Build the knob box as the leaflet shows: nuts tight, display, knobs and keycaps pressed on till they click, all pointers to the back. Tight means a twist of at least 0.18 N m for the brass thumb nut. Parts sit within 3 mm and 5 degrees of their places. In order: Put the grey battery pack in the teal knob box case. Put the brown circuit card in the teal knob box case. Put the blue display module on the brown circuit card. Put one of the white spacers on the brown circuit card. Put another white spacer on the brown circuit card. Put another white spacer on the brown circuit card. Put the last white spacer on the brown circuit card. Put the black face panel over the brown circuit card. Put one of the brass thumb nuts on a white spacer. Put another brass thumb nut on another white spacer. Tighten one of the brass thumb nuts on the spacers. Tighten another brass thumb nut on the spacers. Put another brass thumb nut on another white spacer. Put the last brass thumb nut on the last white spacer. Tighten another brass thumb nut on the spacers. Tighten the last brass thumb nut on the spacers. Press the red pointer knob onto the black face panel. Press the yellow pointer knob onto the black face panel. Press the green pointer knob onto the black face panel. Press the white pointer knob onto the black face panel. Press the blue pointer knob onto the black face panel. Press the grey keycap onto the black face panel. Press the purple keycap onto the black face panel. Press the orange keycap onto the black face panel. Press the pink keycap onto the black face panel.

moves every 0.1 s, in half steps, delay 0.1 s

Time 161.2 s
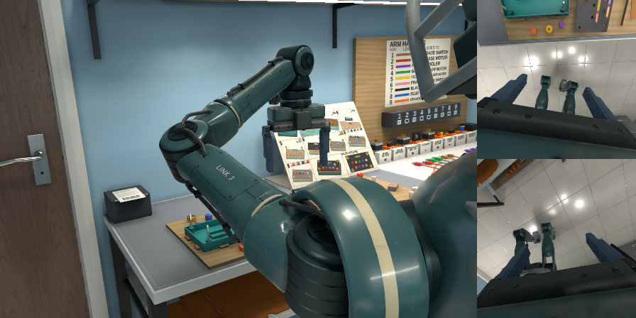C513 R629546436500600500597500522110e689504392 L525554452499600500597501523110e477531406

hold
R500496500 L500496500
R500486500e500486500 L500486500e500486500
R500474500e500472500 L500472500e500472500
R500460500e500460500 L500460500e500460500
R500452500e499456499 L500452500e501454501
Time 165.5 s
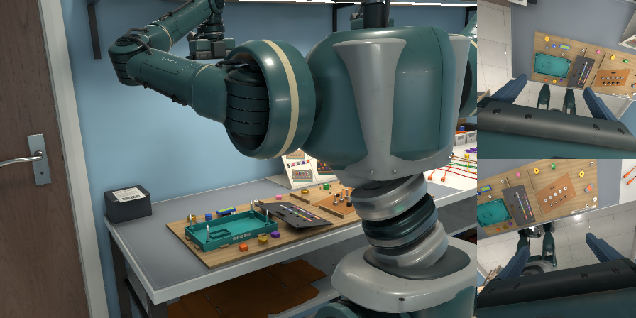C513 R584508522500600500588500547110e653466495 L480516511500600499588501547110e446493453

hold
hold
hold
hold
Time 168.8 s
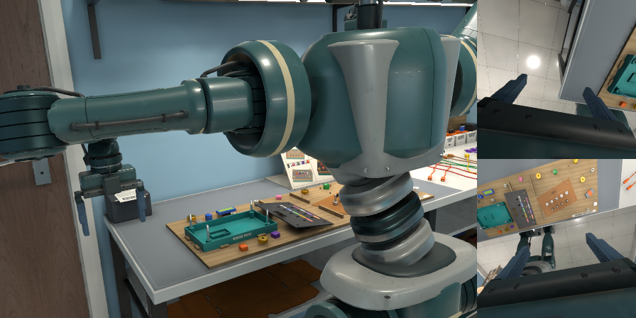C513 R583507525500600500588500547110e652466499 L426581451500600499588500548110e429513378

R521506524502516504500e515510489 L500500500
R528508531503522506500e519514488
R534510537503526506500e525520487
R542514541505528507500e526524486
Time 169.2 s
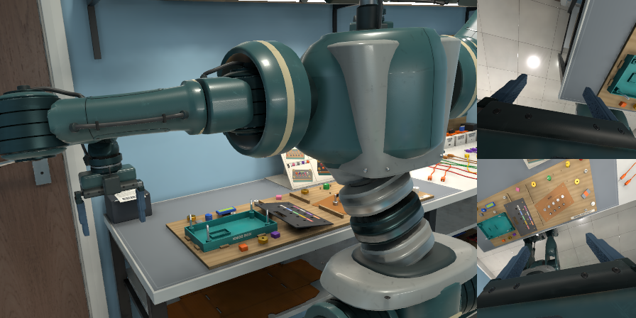C513 R588509531496600502594503535110e655468497 L425581451500600499588500548110e429513378

R547520543503530508500e529528486
R552526547502534507500e529532486
R556532548500536508500e528536487
R557540547500536508500e529542489
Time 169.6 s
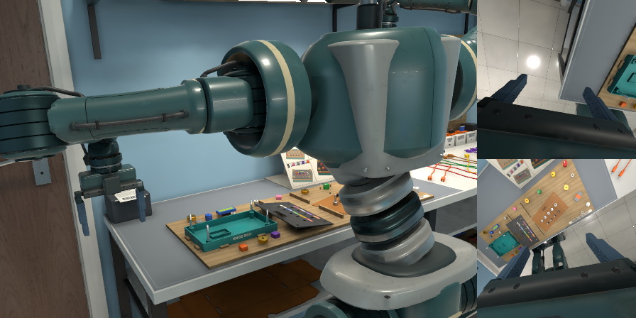C513 R598514540491600505599508512110e661474494 L426581451500600499588500548110e429513378

R559548545499536507500e528546493
R557556544497536506500e525550496
R554564541497534506500e521550498
R549570539496532504500e518552501
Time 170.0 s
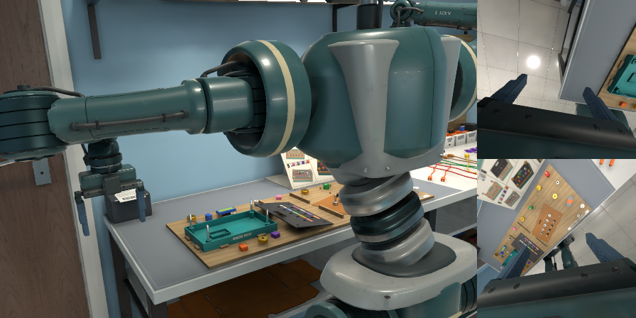C513 R610525550487599506598514486110e667484493 L426581451500600499588500548110e429513378

R543576533494530503500e514552505
R536580532494528500500e510554509
R527580527494524500500e505548513
R520584523493522499500e502548515
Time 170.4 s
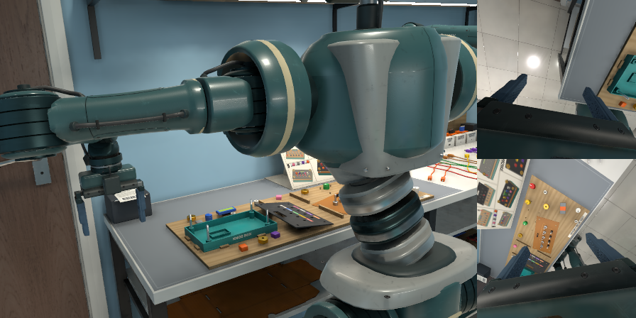C513 R618541557486599505593515465110e670495494 L426581451500600499588500548110e429513378

R514582521493520496500e498546520
R507578520494516495500e495544523
R502572518495512493500e491536522
R498564514497510492500e493528523
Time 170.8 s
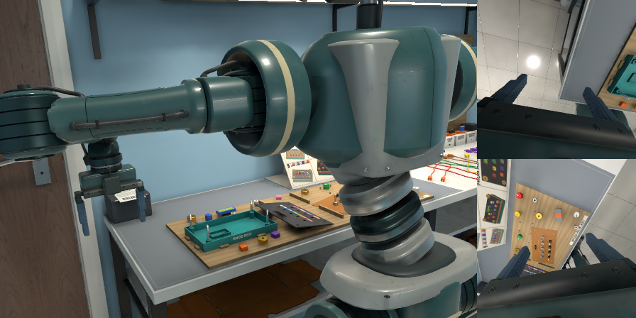C513 R621558561489599502588510453110e670505497 L426581451500600499588500548110e429513378

R498560511497508492500e491526522
R495552512498506493500
R496546510498504493500
R495538509500502494500
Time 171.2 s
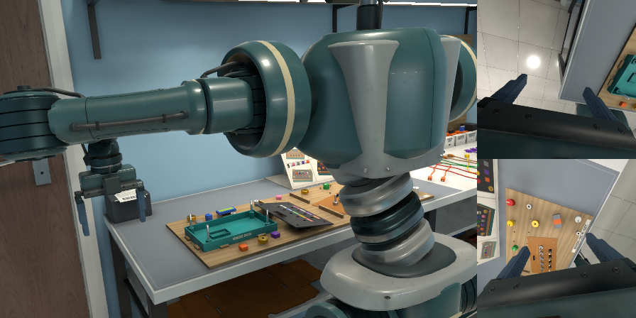C513 R620570563495600500585504448110e668511502 L426581451500600499588500548110e429513378

R496530507500502494500
R496522504500502494500e493508510
R496516504501502496500e495504509
R497510503e497500506
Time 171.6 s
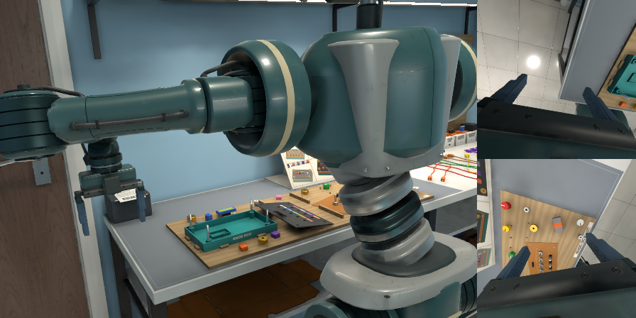C513 R619576565499600500585501447110e666514505 L426581451500600499588500548110e429513378

Re500500503
hold
hold
hold
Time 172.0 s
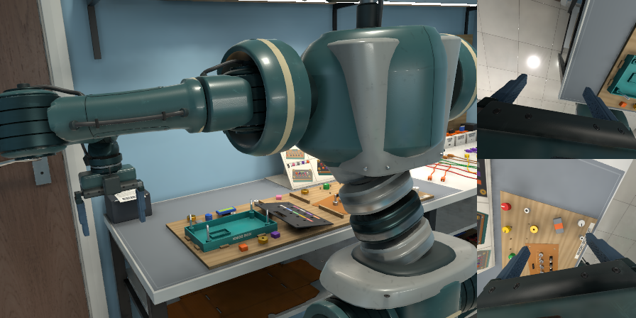C513 R619577565500600500585500447110e665514506 L426581451500600499588500548110e429513378

R504548501500500497460
R508592500500500497460
R507610498499500499460
R506594500499500499460
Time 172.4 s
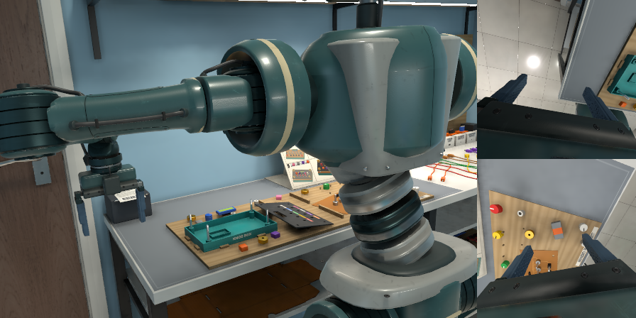C513 R620589565501600500585499447092e664516506 L426581451500600499588500548110e429513378

R503556500501500499460
R500520500501500499460
hold
hold
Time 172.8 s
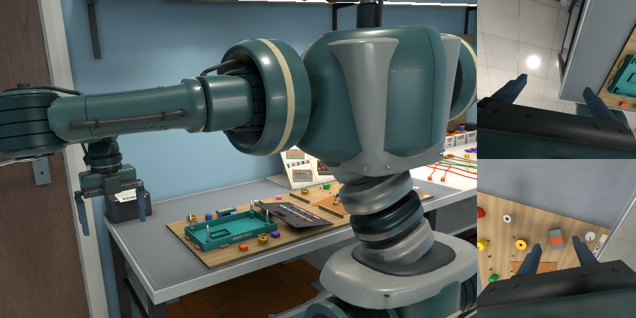C513 R621599565502600500585498447056e663520508 L426581451500600499588500548110e429513378

hold
hold
hold
R503512500501500501500
R503524500
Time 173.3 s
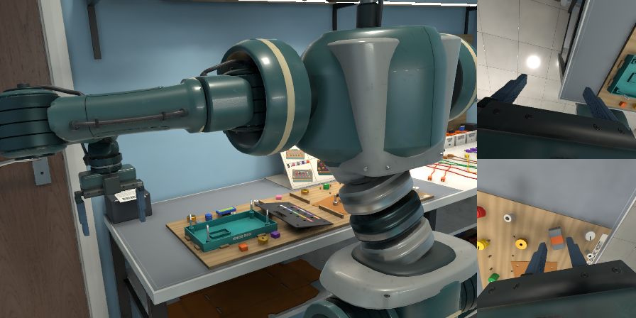C513 R621599565502600500585498447039e663520508 L426581451500600499588500548110e429513378

R501530499
R500526500
R500518500
R500510500
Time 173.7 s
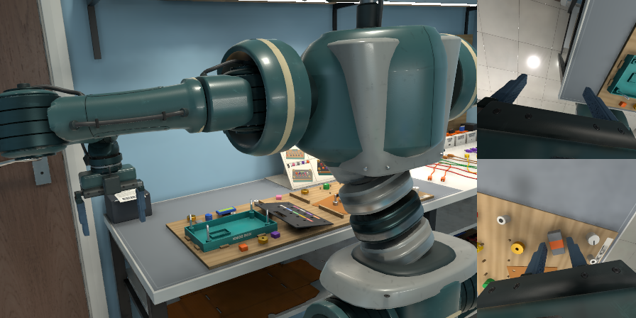C513 R621604565501600500585499447039e662522508 L426581451500600499588500548110e429513378

hold
hold
R500500500499500501461
hold
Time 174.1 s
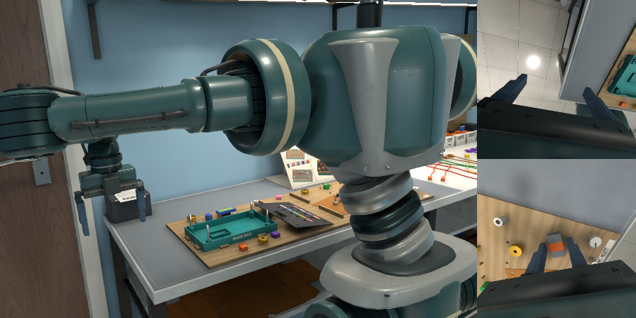C513 R621605565501600500585499447039e662522509 L426581451500600499588500548110e429513378

hold
hold
hold
hold
R500486500
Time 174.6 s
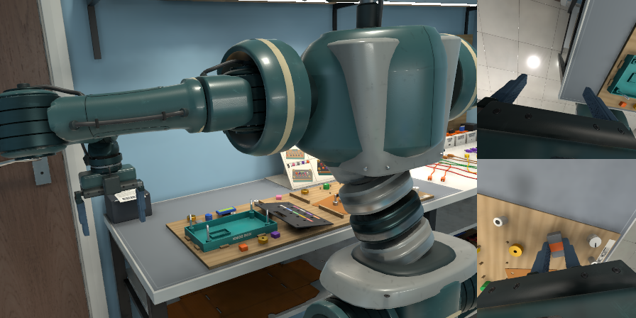C513 R621605565501600500585499447025e662522509 L426581451500600499588500548110e429513378

R499474499
R485468492500502500500
R467468483500504500500
R436466469500506500500
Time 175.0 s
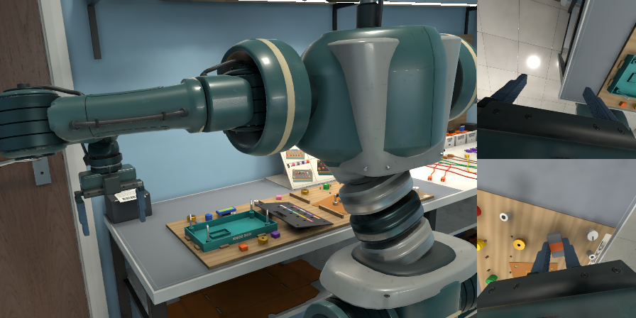C513 R619600564501600500584499446025e663521508 L426581451500600499588500548110e429513378

R413466456500508500500
R401472448500510500500
R397478447500510500500
R397488447499510501500
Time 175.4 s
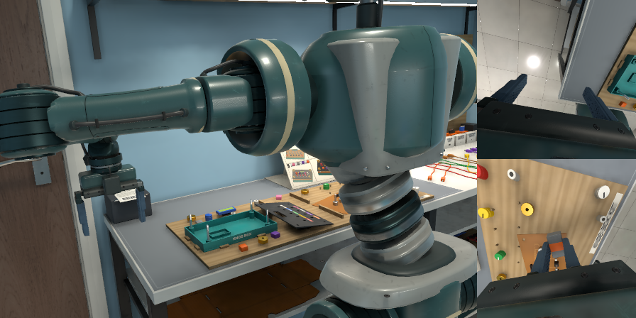C513 R601594554501600501581500441025e661523510 L426581451500600499588500548110e429513378

R395496445499510501500
R395500445500512500500e442546540
R395500445500512500500e433546541
R394500447499510501500
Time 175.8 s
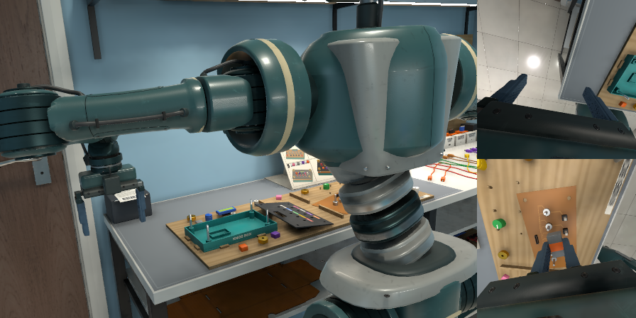C513 R579593543501600501576500434025e651532517 L426581451500600499588500548110e429513378

R394502444499510501500
R394502444500510500500
R393502443500510500500
R394502447499510501500
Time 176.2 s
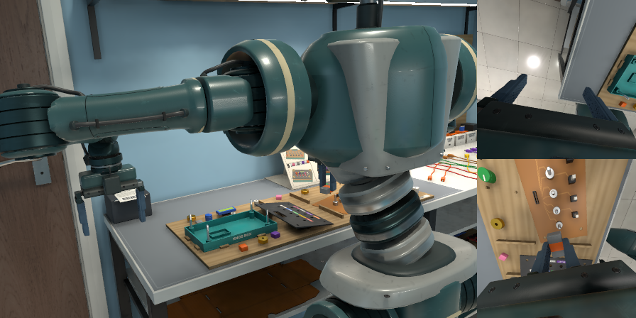C513 R556593531501600500571500429025e634542525 L426581451500600499588500548110e429513378

R394504447499510501500
R395504445500510500500
R395504445501512501500
R394506444501512501500e387508500
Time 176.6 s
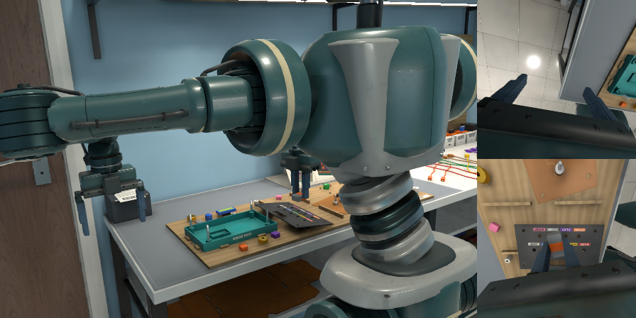C513 R534594520501600500565500424025e611550528 L426581451500600499588500548110e429513378

R393504446499510501500e387496497
R393504446499510501500
R394504444499510501500
R394504444501510501500
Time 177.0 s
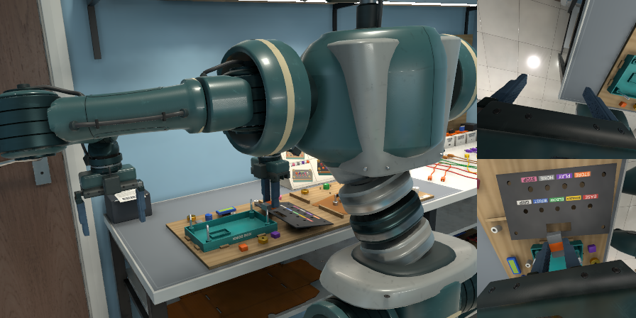C513 R512595508500600500559500419025e587551526 L426581451500600499588500548110e429513378

R393504446501510501500
R394504447499510501500
R396504448499510501500
R413504456500510503500
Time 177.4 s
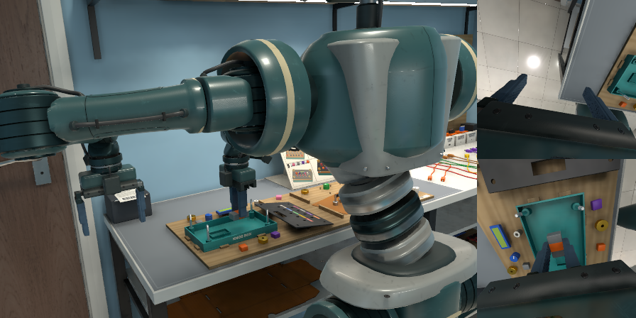C513 R490596496501600500552500415025e564550517 L426581451500600499588500548110e429513378

R438504468e446494456
R468512485
R491520495500502500500
R500516500
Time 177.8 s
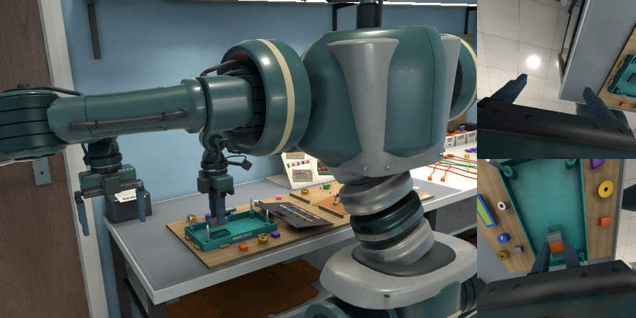C513 R479598490500600501549501413025e552548508 L426581451500600499588500548110e429513378

R500506500
hold
hold
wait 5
R500510500
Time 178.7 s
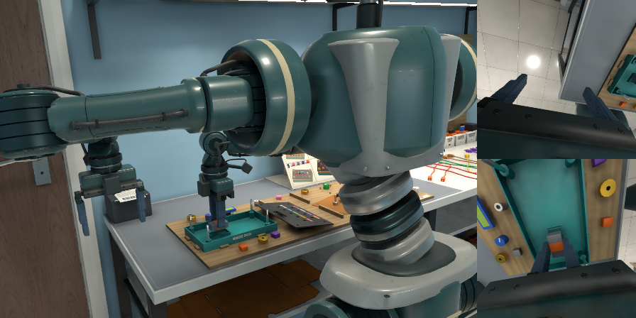C513 R479599490500600501549501413025e552549507 L426581451500600499588500548110e429513378

R501520499
R501520499
R500514500
R500512500
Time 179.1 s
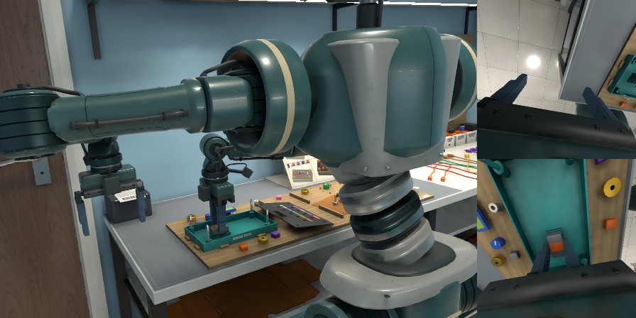C513 R479603490500600501549501413025e552550507 L426581451500600499588500548110e429513378

R500514500
hold
hold
hold
R500504500497500500515
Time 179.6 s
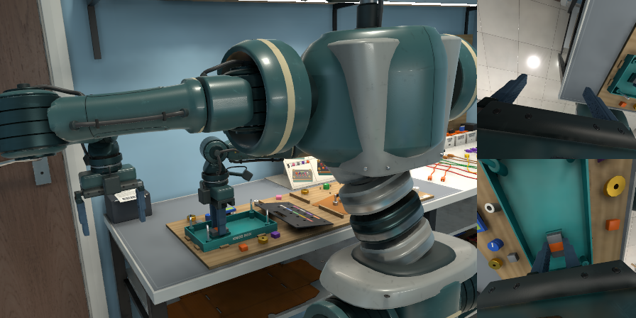C513 R479604490500600501549501413025e552551506 L426581451500600499588500548110e429513378

R500504500497500500508
R500504500500500500500
hold
R501490499
